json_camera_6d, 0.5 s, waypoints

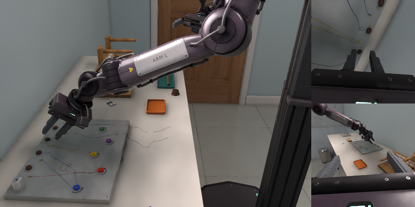R 132 -312 1184, -52 46 -72, -85 -33 40, 110. L -300 84 837, -67 65 37, -72 -44 -54, 30. Base. Camera 1327, 0 -88 -48
{"right": {"position": [0.132, -0.312, 1.184], "rotation": [0.049, -0.821, -0.569, -0.852, -0.331, 0.405], "gripper": 0.110}, "left": {"position": [-0.300, 0.084, 0.837], "rotation": [0.188, 0.623, -0.759, -0.720, -0.438, -0.538], "gripper": 0.030}, "base": [0.000, 0.000, 0.000]}

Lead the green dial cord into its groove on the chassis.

{"right": {"position": [0.132, -0.312, 1.183], "rotation": [0.050, -0.819, -0.572, -0.852, -0.333, 0.403], "gripper": 0.110}, "left": {"position": [-0.260, 0.057, 0.822], "rotation": [-0.083, 0.448, -0.890, -0.740, -0.626, -0.247], "gripper": 0.066}, "base": [0.000, 0.001, 0.000]}
